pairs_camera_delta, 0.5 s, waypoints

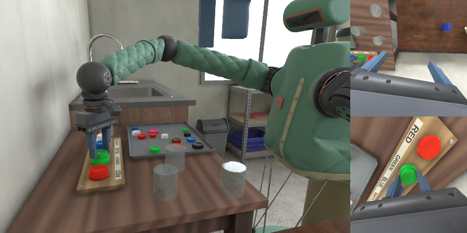R -217 100 629, -1 97 24, -44 21 -87, 41. L 47 -93 242, -1 97 24, 6 24 -97, 110. Camera 301, 1 -97 -24

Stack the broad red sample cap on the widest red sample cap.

R: position x=+2 y=-16 z=-3 grip=+9 | L: position x=+0 y=+0 z=+0
